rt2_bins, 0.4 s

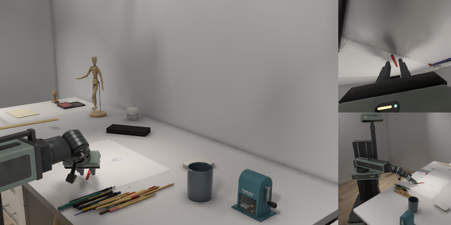R 329 630 25, -11 75 -66, -99 -14 1, 28. Camera 733 -597 576, -9 96 -26, 100 10 0

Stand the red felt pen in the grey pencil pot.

0 128 126 125 124 128 128 255
